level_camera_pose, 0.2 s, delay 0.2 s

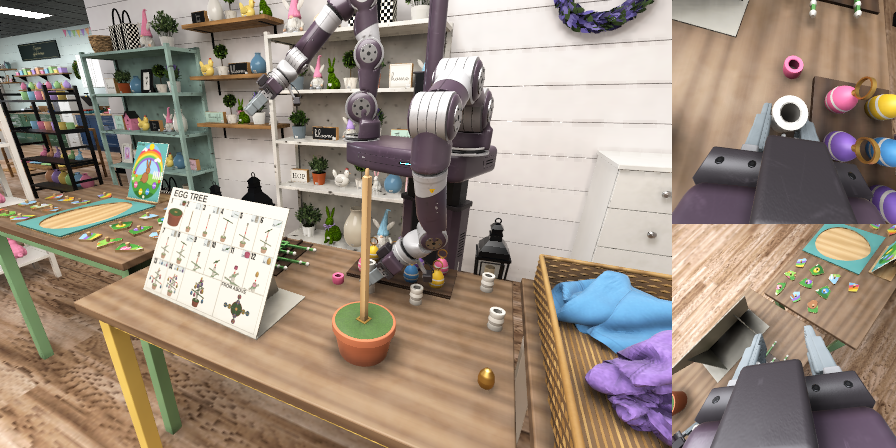R -284 45 1152, -71 66 -24, -33 0 94, 56. L 85 468 788, -62 72 32, 45 -1 90, 35. Base. Camera 1269, 0 36 93, 100 1 0
R429511538429566476467500594056 L521617447438572532545499590035 B500500500

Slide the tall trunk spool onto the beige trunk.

L521609447438572531544500590025
